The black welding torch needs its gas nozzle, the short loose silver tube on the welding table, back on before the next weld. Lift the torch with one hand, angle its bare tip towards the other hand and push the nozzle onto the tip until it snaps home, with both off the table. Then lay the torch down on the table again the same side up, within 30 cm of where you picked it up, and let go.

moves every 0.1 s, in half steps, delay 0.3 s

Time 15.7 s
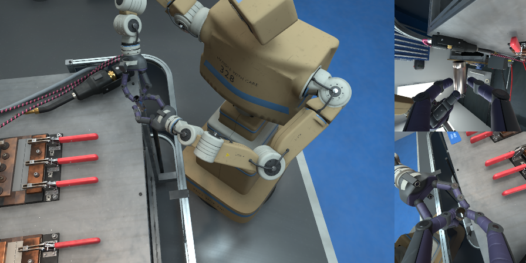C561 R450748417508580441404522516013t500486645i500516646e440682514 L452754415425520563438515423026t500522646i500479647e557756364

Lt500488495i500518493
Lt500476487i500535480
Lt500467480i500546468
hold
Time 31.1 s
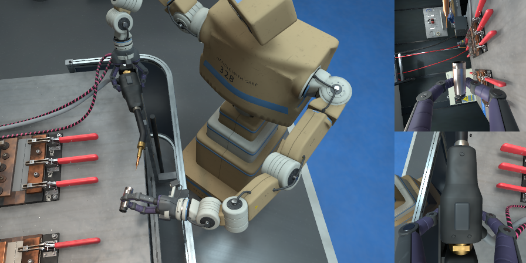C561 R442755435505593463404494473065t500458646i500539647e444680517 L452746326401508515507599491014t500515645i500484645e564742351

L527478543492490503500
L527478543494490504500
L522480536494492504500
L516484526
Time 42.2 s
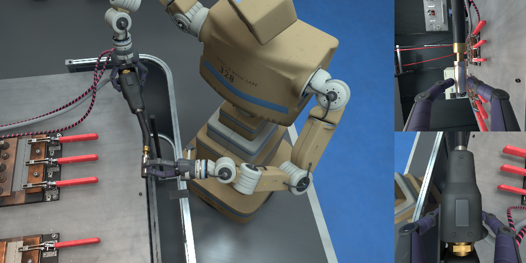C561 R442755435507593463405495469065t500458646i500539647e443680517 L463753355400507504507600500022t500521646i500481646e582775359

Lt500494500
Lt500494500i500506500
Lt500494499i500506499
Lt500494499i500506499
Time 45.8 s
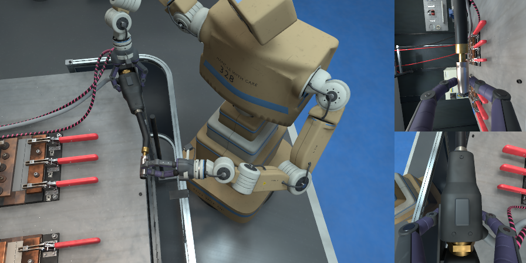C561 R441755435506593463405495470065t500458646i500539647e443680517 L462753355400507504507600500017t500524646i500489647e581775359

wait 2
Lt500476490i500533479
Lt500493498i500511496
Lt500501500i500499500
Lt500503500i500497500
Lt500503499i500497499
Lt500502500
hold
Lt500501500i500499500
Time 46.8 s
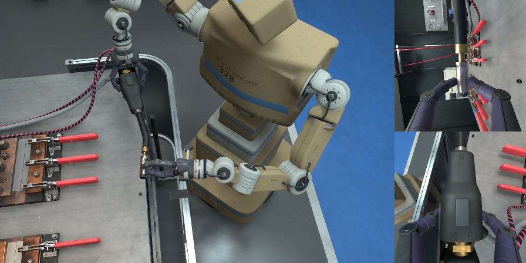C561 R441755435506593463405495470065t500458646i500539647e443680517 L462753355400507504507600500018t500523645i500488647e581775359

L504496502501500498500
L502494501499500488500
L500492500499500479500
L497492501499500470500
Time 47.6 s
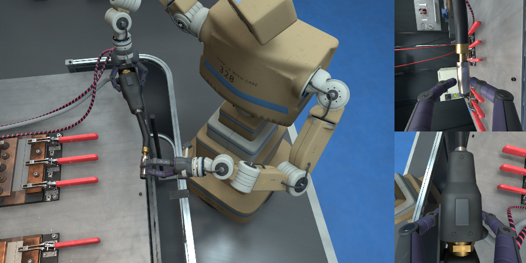C561 R441755435506593463405495470065t500458646i500539647e443680517 L462753355402517504517599500023t500526645i500486646e578769355

L503496499500500491500
hold
hold
hold
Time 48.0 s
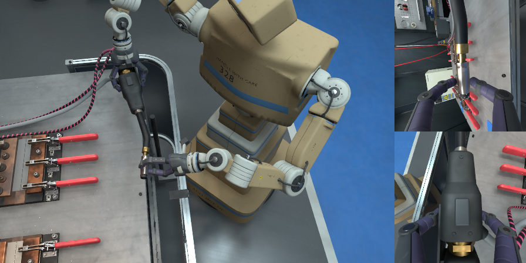C561 R441755435506593463405495470065t500458646i500539647e443680517 L461753355407536503536593499023t500525645i500486646e572759352

Lt500497501i500503501
hold
Lt500502501i500504501
Li500505500
Li500506500
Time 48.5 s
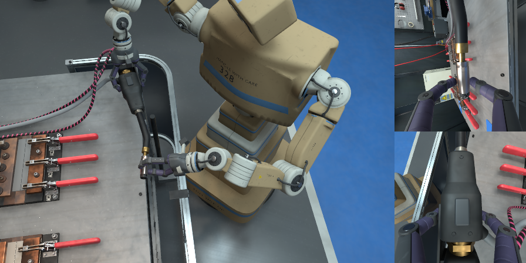C561 R442755435506593463405495470065t500458646i500539647e443680517 L461753355407537504537593499023t500525645i500486646e571757352

Li500506500
Lt500492498i500511495
Lt500477492i500527483
Lt500465484i500539468
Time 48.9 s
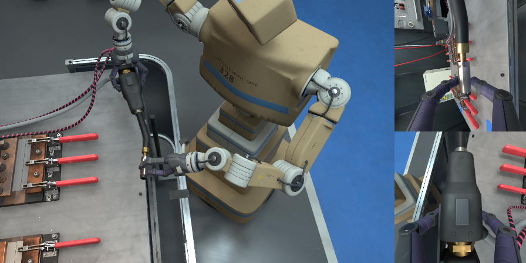C561 R441755435506593463405495470065t500458646i500539647e443680517 L461753355407538504537593499020t500528646i500491647e571757352

Lt500464482i500542465
L504496502i500543465
hold
hold
L511496510500498500500
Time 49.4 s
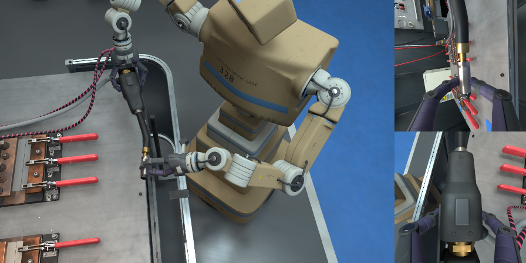C561 R441755435506593463405495470065t500458646i500539647e443680517 L461753355407538504538593499014t500525646i500494646e571757352

L518496518500494500500
L520496522500494500500
L518496523501496498500
L510494521501498485500
L503492520501500471500
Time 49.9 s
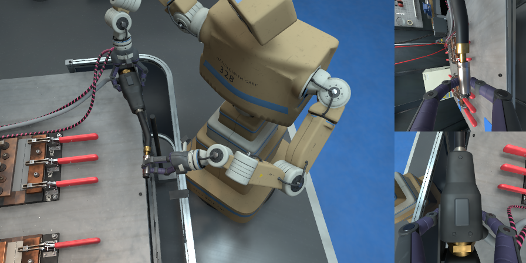C561 R442755435507593464405495469065t500458646i500539647e443680517 L463753356407538501538593500014t500524645i500493646e572758352

L497492519501502462500e446392490
L496494516501504458500e448374496
L498492513501502458500e452368507
L498492513503502459500e449368525
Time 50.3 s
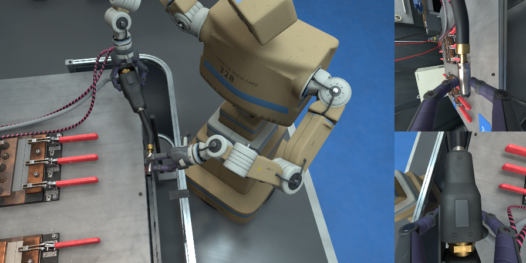C561 R442755436507593465406495467065t500458646i500539647e443680517 L464753358413550499550587501014t500524645i500494646e568753351

L499494511504502457500e449368543
L499492511503500463500e453382557
L503490508500498491500e490448515
L509494509499500520500e536522465
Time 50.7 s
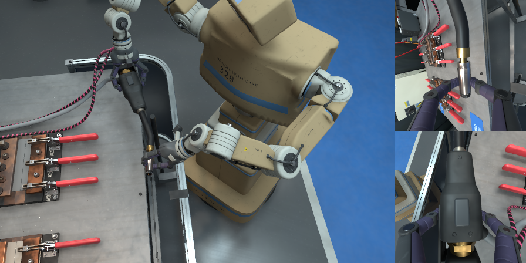C561 R442755436507593465406495467065t500458646i500539647e443680517 L463753359431572500572569501014t500524645i500494646e560728351

L514502507500500536500e556568443
L512500511501500541500e556580452
L509500514501500541500e555586463
L509498514500502543500e557586473
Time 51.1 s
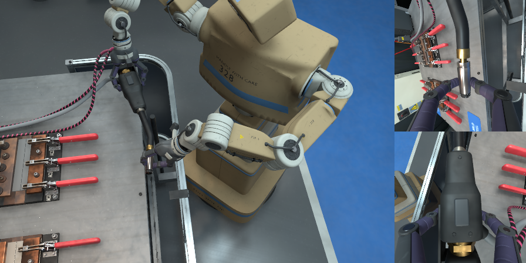C561 R442755435507593464406495467065t500458646i500539647e443680517 L464753359432573499573568501014t500524645i500493646e559717353

L509500514500502543500
L510500512500500540500
L508498511500500527500
hold
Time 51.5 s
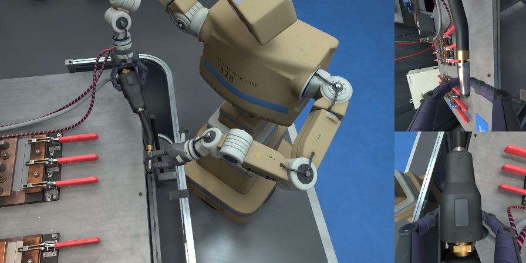C561 R442755435507593464406495467065t500458646i500539647e444680517 L464753360414551499551586501014t500523645i500493647e571733344

hold
hold
L502494510502504487500
L498492513501504471500
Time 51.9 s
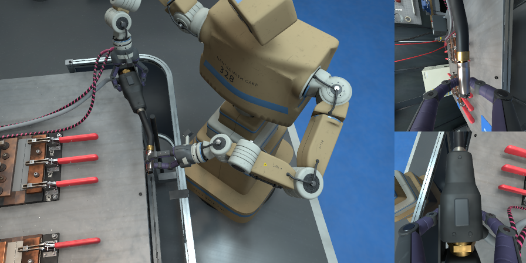C561 R442755435507593464406495467065t500458646i500539647e443680517 L465753360408539498539592501014t500523645i500493647e579745343

L495490513502502461500t500467484i500544463
L497492514503502459500
L498492513503502459500
L501492512501502462500i500543465e447406538
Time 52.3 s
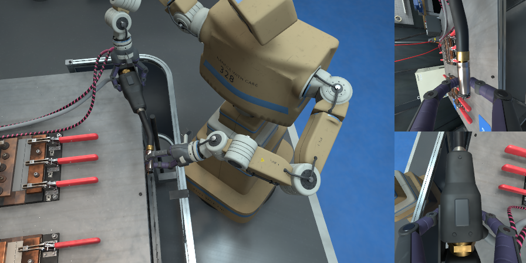C561 R442755435507593464406495467065t500458646i500539647e443680517 L464753360413550499550587501014t500524645i500493646e575739343

L503494511501500489500e488458510
L508496511499500520500e525530481
L511502510500500536500e541582472
L510500512500502540500
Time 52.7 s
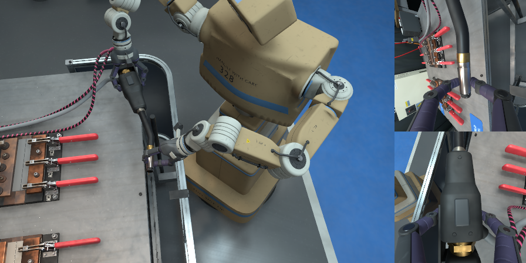C561 R442755435508593464406495467065t500458646i500539647e443680517 L464753361428570500570572501014t500525645i500494645e563722349

L507498513500502543500
L507498513501500541500
L507498513501500528500
hold
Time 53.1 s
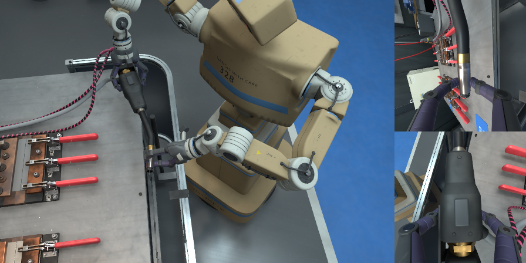C561 R442755435507593464406495467065t500458646i500539647e444680517 L464753361416555499555584501014t500524645i500493646e571732344

hold
Lt500468485i500545462
L502496510
L500496504501504503500
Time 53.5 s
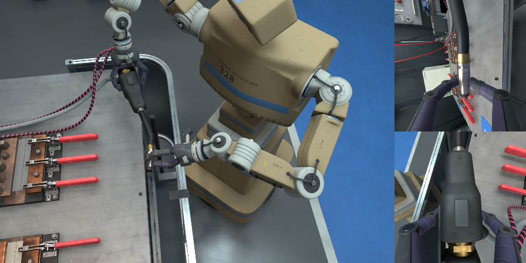C561 R442755436507593464406494467065t500458646i500539647e444680517 L465753361408538498538592501014t500523645i500492647e579744342

L496496500501506503500
L491496495502506501500
L490494493502506501500
L493494492501506503500
L497496489
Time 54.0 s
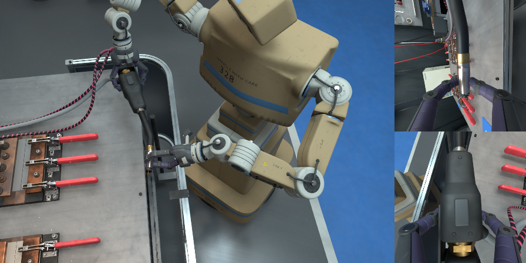C561 R442755435507593464406494467065t500458646i500539647e444680517 L464753361408538499538592500014t500523645i500492647e579744342

hold
hold
hold
Lt500475490i500537473
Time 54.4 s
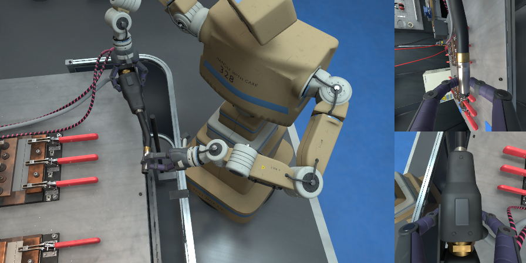C561 R442755435506593463405494469065t500458646i500539647e444680517 L462753359408538503538593499014t500523645i500492647e578744342

Lt500491497i500515493
Lt500501500i500499500
L504496497t500503500i500497500
Lt500505500i500496499
Lt500512501i500480499
Lt500512501i500481499
Lt500508501i500486500
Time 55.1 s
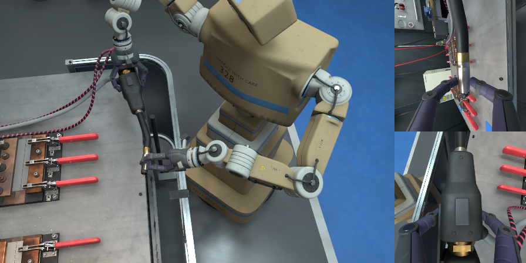C561 R442755434506593463405494469065t500458646i500539647e444680517 L462753358407538503538593499019t500525645i500490648e578744343

L509494500i500496499
L526488498
L548478493t500505500i500495500
R505476503493498501500 L565468486t500503500
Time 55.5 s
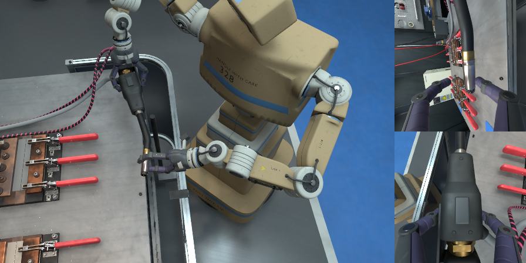C561 R442755435506593463405495470065t500458646i500539647e443680517 L462753358407537503537593499048t500538646i500473647e578744343

R505466503487498498500 L574460482t500499500
R507458504484498496500 L570458477t500494500
R506458505484498496500 L563458474t500493500e549466483
R504462505485498499500 L551462475i500499500e540470487
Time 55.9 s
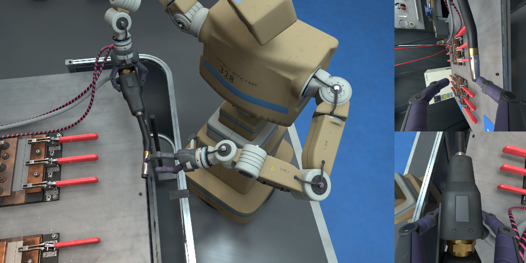C561 R441754435507592463405495469065t500458646i500539647e443681518 L470749357407537503537593499054t500541646i500470646e585743340

R504470502489498499500 L541470481
R506478501493498501500 L526482489
R506482501
hold
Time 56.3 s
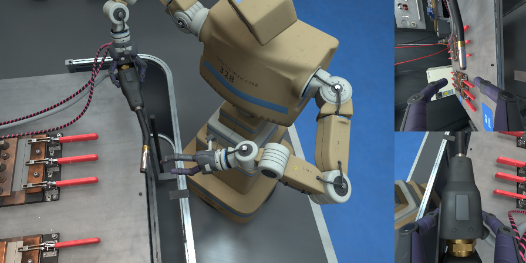C561 R442749435510588454405495470065t500458646i500539647e443686524 L482742352407537503537593499050t500534646i500468647e595737336

R505486503
hold
hold
hold
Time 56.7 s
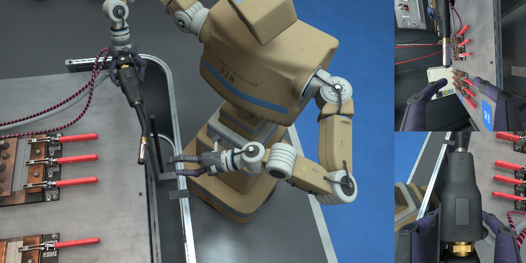C561 R442748435510587452405494470065t500458646i500539647e443687526 L485740350407537503537593499050t500534646i500467647e598736336

L504496500
R506486501497498501500
hold
hold
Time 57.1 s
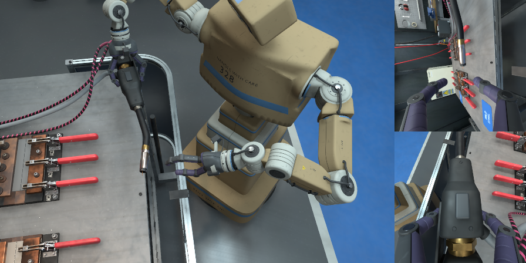C561 R442748435510587452405494470065t500458646i500539647e443687526 L485740350407537503537593499050t500534646i500467647e598736336

hold
hold
R500490509496506503500
R493498514493514501500
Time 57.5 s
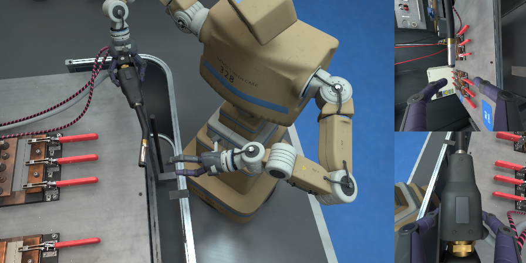C561 R442748435511587452405495470065t500458646i500539647e443687526 L485740350407537503537593499050t500534646i500467647e598736336

R486506522491524500500
R480510526489530499500
R478512529489534499500
R478514529491536500500
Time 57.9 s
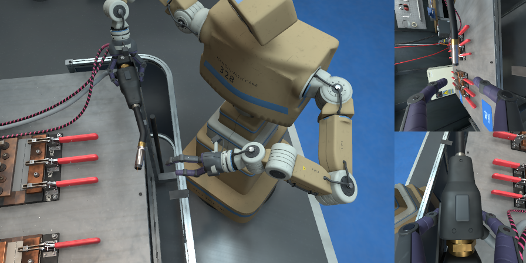C561 R440749436508586450403494475065t500458646i500539647e442690528 L485740350407537503537593499050t500534646i500467647e598736336

R476514528493536501500
R475514527496536500500e494544515
R475512527496536500500e511512517
R474514529497538501500e519492519
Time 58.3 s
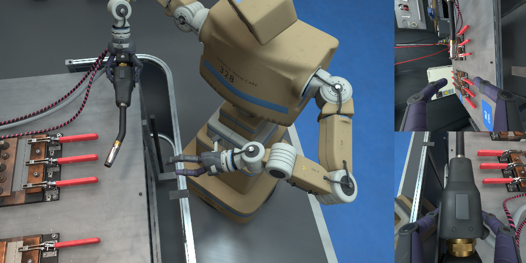C561 R436753440499583445400496495065t500458646i500539647e440702534 L485740350407537503537593499050t500534646i500467647e598736336

R476510530499536502500e521480515
R476508528500532500500e551420510
R479504528498530499500e594336488
R479500528500530500500e618288432
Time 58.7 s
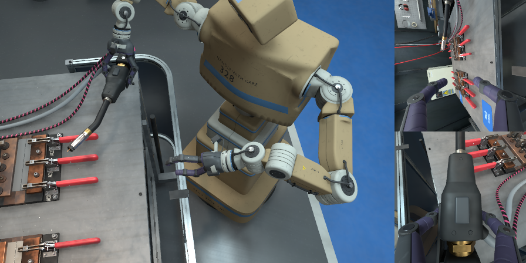C561 R429759446484582445403498524065t500458646i500539647e441708538 L485740350407537503537593499050t500534646i500467647e598736336

R481494524499530502500e600318385
R475496523497532501500e557394397
R469498525497536501500e516464447
R466502527497538501500e489502481
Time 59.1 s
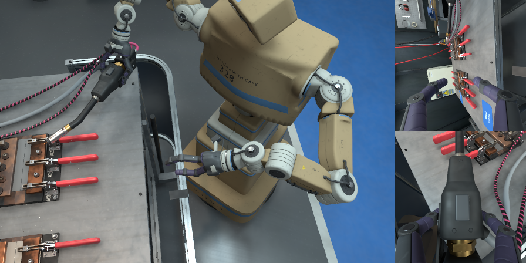C561 R423763451474582450411499545065t500458646i500539647e456681535 L485740350407537503537593499050t500534646i500467647e598736336

R463502528499540502500e479510489
R464500526499540502500e472512484
R465502525500540500500e468514479
R471520521503534499500e454526481
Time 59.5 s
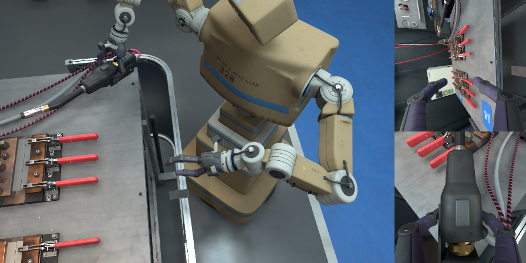C561 R416765455464582456424501565065t500458646i500539647e461669523 L485740350407537503537593499050t500534646i500467647e598736336

R480538517506524496500e441544483
R490542511506514496500e444548487
R499528506504506497500e463532485
R506514505e479516485
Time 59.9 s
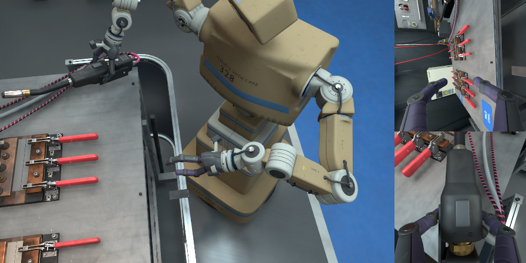C561 R407769459455582466442502581065t500458646i500539647e454673522 L485740350407537503537593499050t500534646i500467647e598736336

R508504506503502499500e489506483
Re492502485
hold
hold
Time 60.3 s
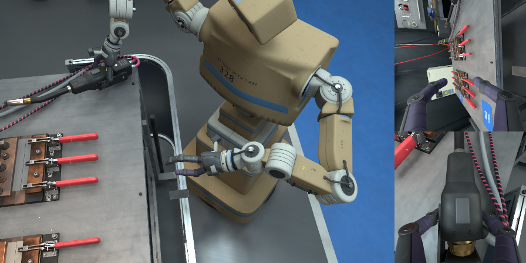C561 R405778460456584470446502584065t500458646i500539647e445681522 L485740350407537503537593499050t500534646i500467647e598736336

hold
R504488505
hold
hold
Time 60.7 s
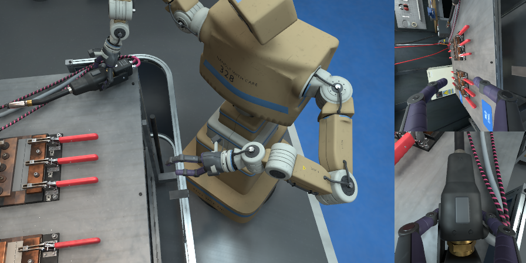C561 R406779460456585470446502584065t500458646i500539647e445681521 L485740350407537503537593499050t500534646i500467647e598736336

hold
hold
hold
R505492503
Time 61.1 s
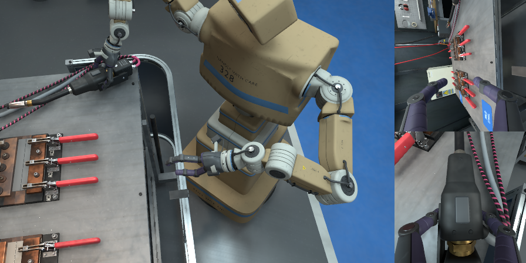C561 R405780460456585470446502584065t500458646i500539647e445681522 L485740350407537503537593499050t500534646i500467647e598736336

R506498501
R506502501
R506506501
R504506502
